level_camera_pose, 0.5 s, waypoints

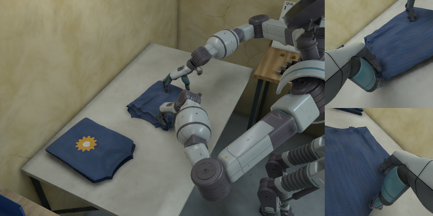R 73 1164 1482, -3 100 0, -99 -3 10, 93, tips 22 2 154, 30 115 154, 6 115 154. L 24 1163 1207, -1 100 1, 83 1 -56, 20, tips 21 -38 153, 30 -79 155, 6 -78 155. Base. Camera 1989, -1 66 75, 100 1 0
R518791621497600500401497510093t500500500i500500500m500500500 L506791552499600501583501444020t500500500i500500500m500500500 B500500500

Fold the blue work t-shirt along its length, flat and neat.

R519792621499600500400499510092i500498501m500499501 L505779551501600499583499445023t500501500i500499500m500499500
